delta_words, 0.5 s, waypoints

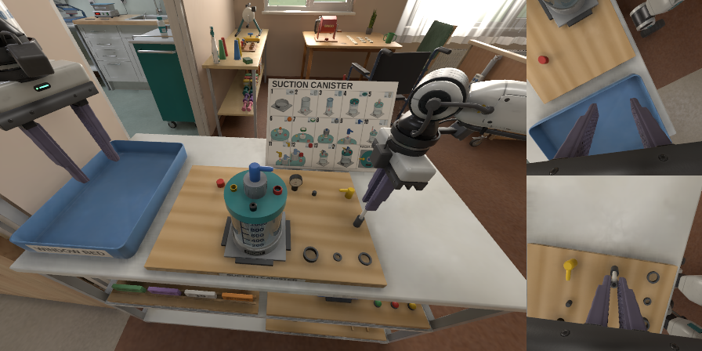R 257 381 292, 0 100 0, -6 0 -100, 13. L -325 258 288, 0 100 0, -39 0 -92, 55. Base. Head 3 45. Camera 505, 0 71 71, 100 0 0

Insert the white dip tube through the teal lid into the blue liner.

R left 22 up 59 away 4 tipaway 0 close 4 B500500500 E499500
